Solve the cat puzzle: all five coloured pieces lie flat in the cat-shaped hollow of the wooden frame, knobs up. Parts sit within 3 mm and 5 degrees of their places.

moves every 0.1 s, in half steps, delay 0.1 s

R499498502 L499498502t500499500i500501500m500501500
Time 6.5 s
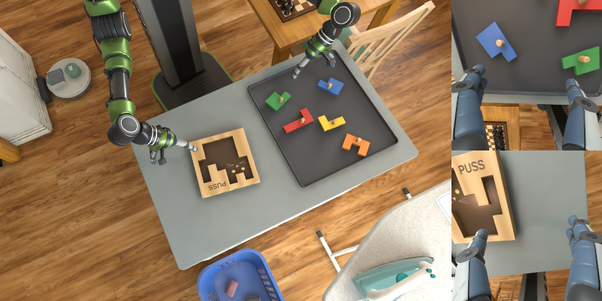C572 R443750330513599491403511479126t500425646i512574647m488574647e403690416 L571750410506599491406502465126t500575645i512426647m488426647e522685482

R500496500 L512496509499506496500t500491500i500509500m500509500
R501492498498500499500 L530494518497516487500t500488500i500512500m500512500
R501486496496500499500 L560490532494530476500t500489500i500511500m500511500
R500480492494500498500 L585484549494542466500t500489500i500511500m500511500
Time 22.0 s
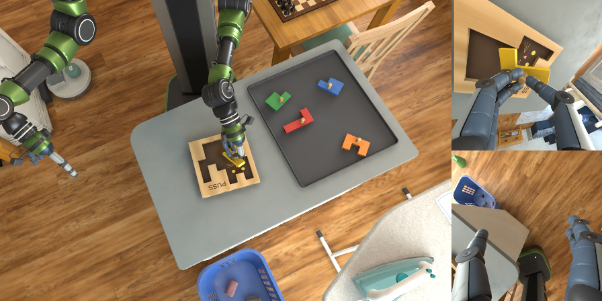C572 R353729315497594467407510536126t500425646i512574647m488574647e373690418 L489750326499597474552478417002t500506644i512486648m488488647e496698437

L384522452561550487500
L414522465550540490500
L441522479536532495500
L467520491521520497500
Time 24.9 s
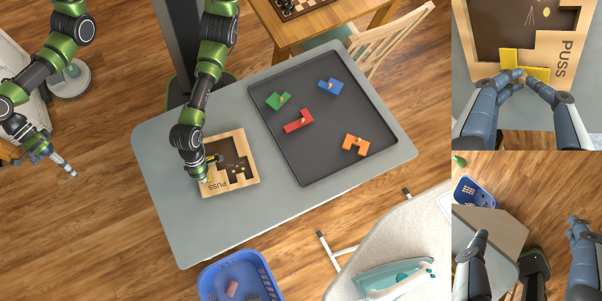C572 R353729315498594467407510536126t500425646i512574647m488574647e373690418 L468761318505599514521512403002t500506644i512486648m488488647e487688409

L503504503504500509500
L506506502507500512500
L506508500507500512500
L506512500
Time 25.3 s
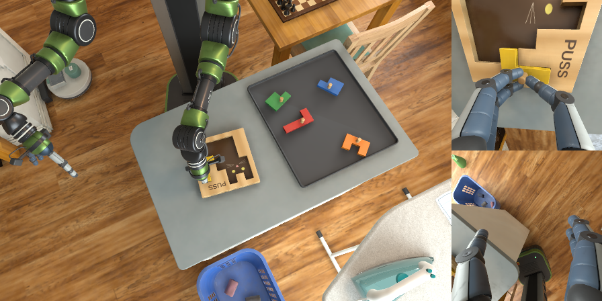C572 R353729315498594467407510536126t500425646i512574647m488574647e373690418 L469762318499599516520516403002t500506644i512486648m488488647e488687408

L504514499
hold
L502504501
hold
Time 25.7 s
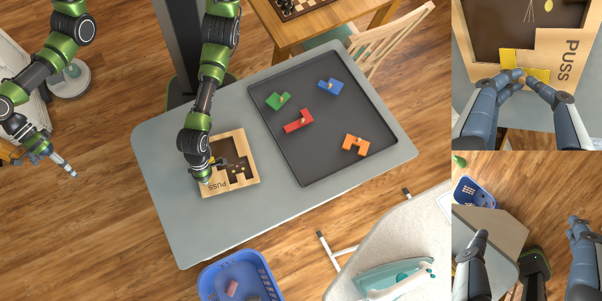C572 R353729315498594467407510536126t500425646i512574647m488574647e373690418 L469764318498598517520518404002t500506644i512486648m488488647e488687407

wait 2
Lt500497499i500503499m500503499
Lt500501500i500501500m500501500
Lt500502500i500498500m500499500
Lt500503500i500497500m500497500
Lt500504500i500496500m500496500
L501496502t500510500i500493499m500492499
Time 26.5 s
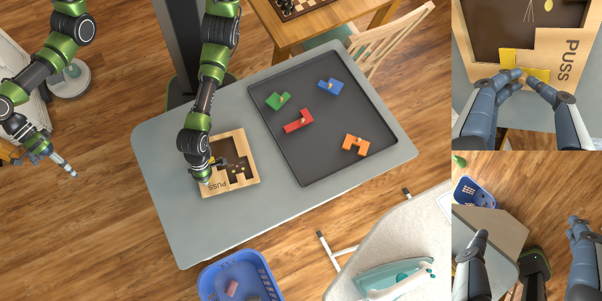C572 R353729315498594467407510536126t500425646i512574647m488574647e373690418 L469764317498598517520518404007t500509644i512483648m488486647e488687407

L501482502t500512501i500492499m500489499
L505466503498498501500t500510501i500497499m500492499
L527454509485494502500t500506501m500498500
L556450516468488502500
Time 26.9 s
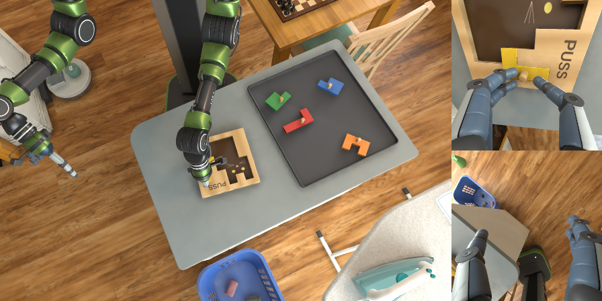C572 R353729315498594467407510536126t500425646i512574647m488574647e373690418 L469761318497599517520517404026t500520645i512477647m488477646e488687408

L592454526448482503500
L623458534434476501500
L647466540430474500500
L659470541433474497500
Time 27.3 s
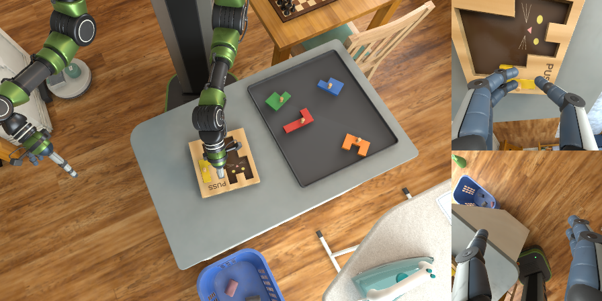C572 R353729315498594467407510536126t500425646i512574647m488574647e373690418 L487753321496598483532485407026t500521645i512478647m488479646e497697433

L663478540448474493500
L666484537461474490500
L667488535478474490500
L669492533488474491500
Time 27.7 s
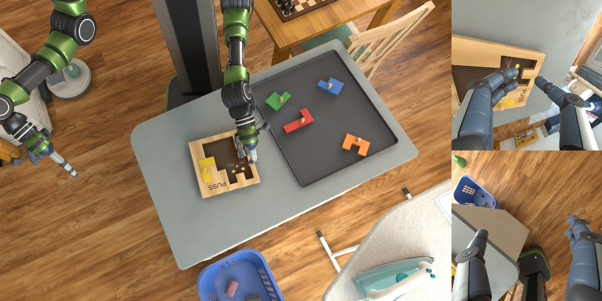C572 R353729315498594467407510536126t500425646i512574647m488574647e373690418 L514750327504591459544462419026t500522645i512478647m488479646e500699450

L671494534496472493500
L673496534500472492500
L673498534500472492500
R501498502 L673500534502474492500
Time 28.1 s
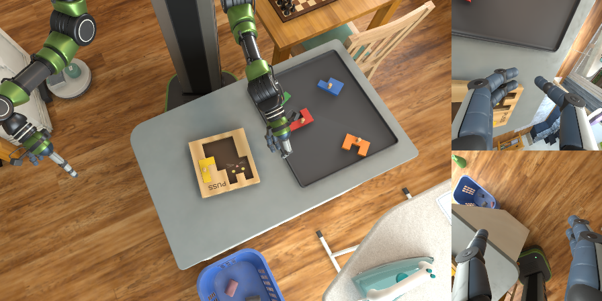C572 R353729315498594467407510536126t500425646i512574647m488574647e373690418 L542749332514590459554458427026t500522645i512478647m488479646e500699450

L673504534507474496500
L673504532513474499500
L673508532523474506500
L674510530531474514500
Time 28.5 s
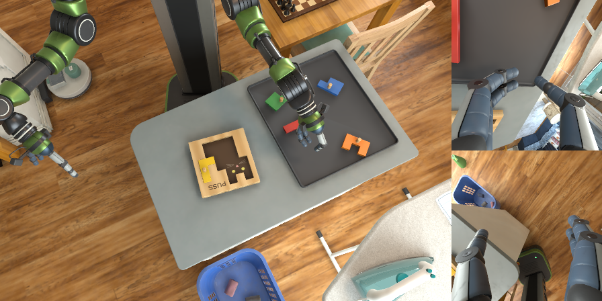C572 R353729315498594467407510536126t500425646i512574647m488574647e373690418 L570751337519592467564463433026t500522645i512478647m488479646e505698442

L672514530539476525500
L666518528543476532500
L648520526543480534500
L626518522538484530500
